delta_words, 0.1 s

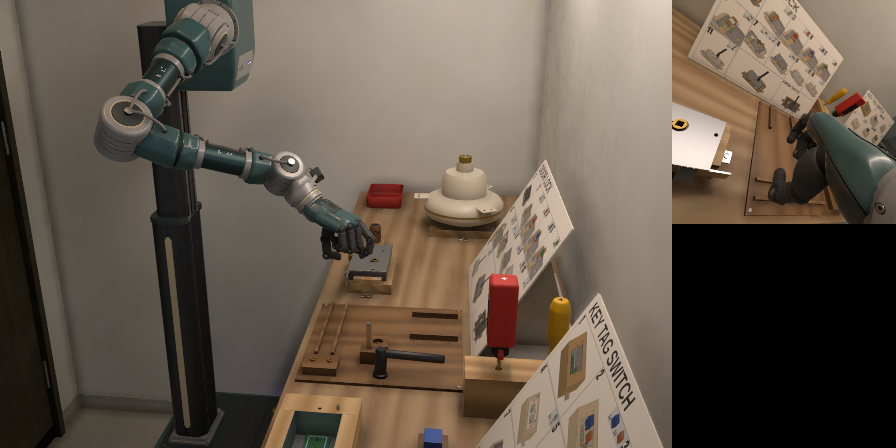R 17 596 1399, 17 98 -14, 88 -21 -42, 24, tips 17 20 107, 16 76 107, 6 43 74, -10 40 66, -21 39 59. Base. Camera 693, -1 35 94, 100 2 0

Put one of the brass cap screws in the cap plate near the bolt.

R left 18 down 9 near 57 tipnear 2 cw 6 tipright 2 close 12t500505499i500494500m500500501r500500500l500500500 B500500500
